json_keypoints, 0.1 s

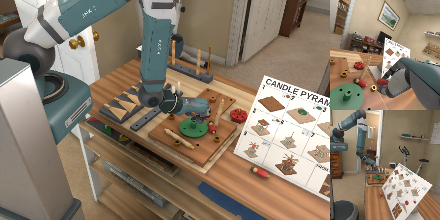R 370 -347 156, 38 -13 -91, 35 -90 28, 7, tips 15 32 124, 15 64 125, 6 45 62. Base. Camera -418 -545 843, 72 30 -63, 38 -92 -1
{"arm": {"points": [324.1, -331.0, 265.3, 365.2, -334.7, 151.8, 374.8, -359.3, 159.4], "thumb": [15.3, 32.2, 124.0], "index": [15.2, 64.4, 125.4], "middle": [6.4, 44.9, 62.4]}, "base": [0.0, 0.0, 0.000]}

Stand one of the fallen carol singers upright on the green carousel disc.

{"arm": {"points": [339.9, -317.1, 271.7, 371.9, -328.7, 156.1, 381.6, -345.1, 162.2], "thumb": [15.5, 40.0, 122.2], "index": [16.2, 55.9, 122.7], "middle": [6.4, 45.0, 62.3]}}
